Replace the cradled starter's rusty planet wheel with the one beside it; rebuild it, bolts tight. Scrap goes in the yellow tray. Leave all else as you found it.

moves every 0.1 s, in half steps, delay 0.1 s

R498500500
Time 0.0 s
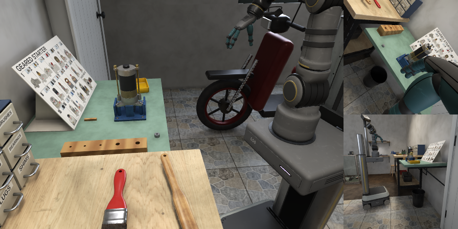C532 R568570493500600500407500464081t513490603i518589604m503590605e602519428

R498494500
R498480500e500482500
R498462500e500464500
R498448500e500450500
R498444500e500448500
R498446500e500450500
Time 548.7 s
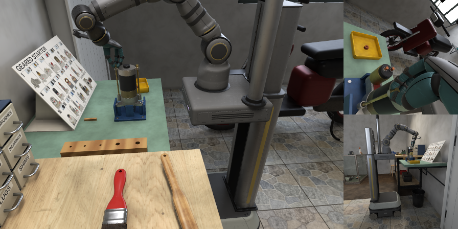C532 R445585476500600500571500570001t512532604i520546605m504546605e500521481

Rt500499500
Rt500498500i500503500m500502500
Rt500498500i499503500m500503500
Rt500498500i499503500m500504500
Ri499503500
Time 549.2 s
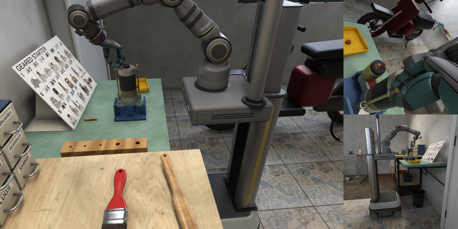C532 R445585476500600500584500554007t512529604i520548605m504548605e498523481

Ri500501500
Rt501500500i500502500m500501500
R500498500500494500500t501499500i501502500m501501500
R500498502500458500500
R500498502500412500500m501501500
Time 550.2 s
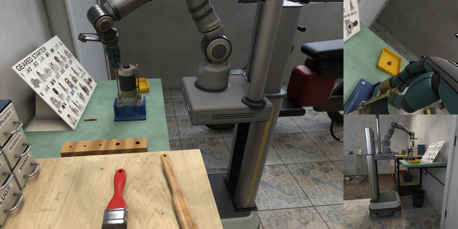C532 R445585476500600500503500600013t512527604i520553605m505552605e512513481

R500500502500368500500
R500500500500368500500
R500500500500370500500
R500500500500384500500
R500498500498400502500
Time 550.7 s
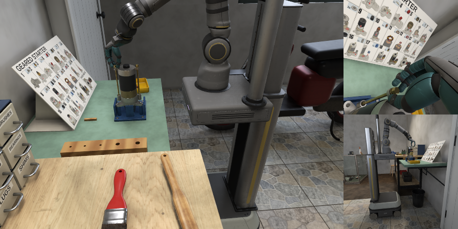C532 R445585476501600500415501553013t512527604i520553605m505552605e535506484

R498498502498414502500t500499501m500501501
R496498502500418502500
R496500503500422500500
R498500502500424500500
R498500502500420500500
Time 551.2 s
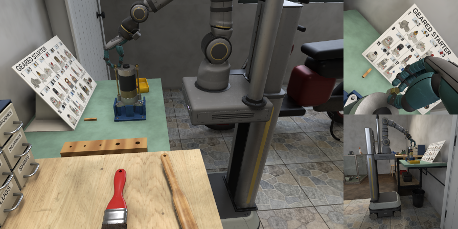C532 R445585476501600500401501489014t513526605i520553605m505553606e542505486

R498500500500410500500
R496500500500400502500
R496500500498388502500
R496498500498378502500t500500499
R498500502498370502500
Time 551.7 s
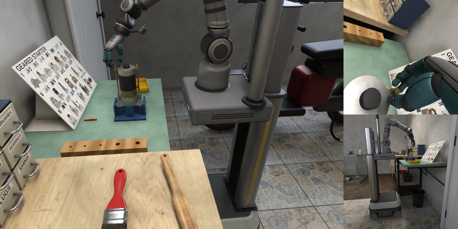C532 R445585476501600500436501423014t513526605i520553605m505553606e532506487

R498500500500366502500
R500500500500366500500
R500500500500368498500
R500500500500368498500t500500501e413556487
R500500500498368500500
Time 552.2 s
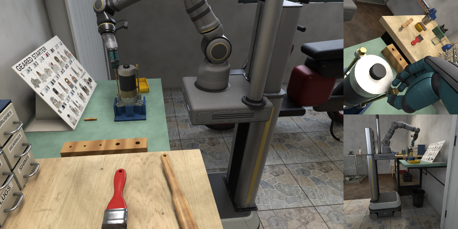C532 R445585476500600500534501406014t513526604i520553605m505553606e508514486

R500500500498368500500
R500498500500370500500
R500498500500402500500
R500498500500448500500
hold
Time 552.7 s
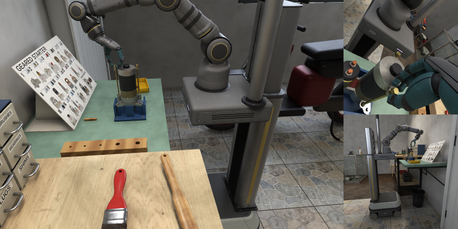C532 R445585476500600500596500472014t513526605i520553605m505553606e496525482

hold
R500500500500500500500
Rt500502500i500499500m500498500
Rt500506500i500495500m500494500
hold
Rt500506500i500495500m500494500
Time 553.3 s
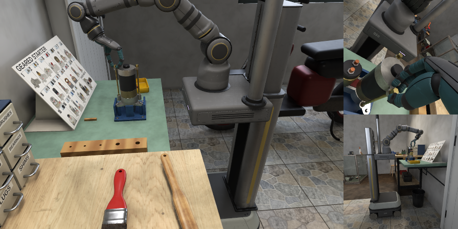C532 R445585476500600500597500475009t513529605i520550605m505550606e495525481

Rt500501499i500495500m500494499
Rt500500499i500495500m500499499
Rt500508498i499498499m500497498
Rt501515496i499497498m500496498
R500500502500502500500t501519494i498495497m499493497
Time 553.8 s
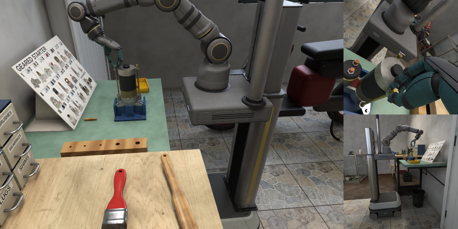C532 R445585476500600500597500475004t513529605i520546606m505547605e495525481

R500500502500534500500
R502500502500578500500i498493497
R502498500500614500500t502518493i498492497m500493496
R502498500500628498500
R502498500500634498500
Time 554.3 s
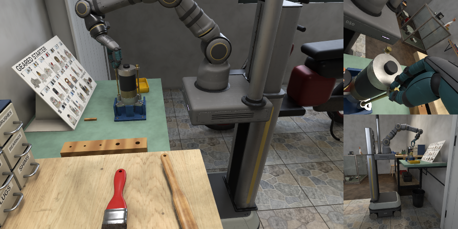C532 R445585476499600500573500432002t512532605i520547605m505546605e498522484

R502498500500634500500
R502498500500634500500
R502498500500634500500
R500498500498634500500
R502498500498634500500
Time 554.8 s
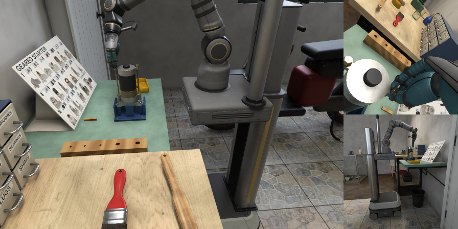C532 R445585476500600501478501403002t512532605i520547605m505546605e516511487

R502498500498626500500
R502500500500618500500
R500500500500608500500
R500500498500594500500
R498500498500584502500
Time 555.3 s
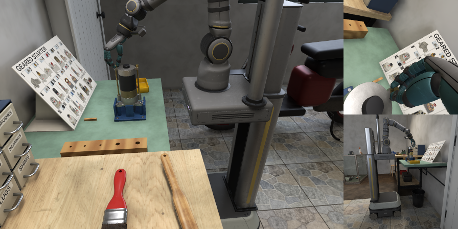C532 R445585476501600500408501461002t512533605i520547605m505547605e537505487

R498500498500576502500
R498500498500578502500
R498500498500580500500
R498500500500582500500
R496500500500592500500
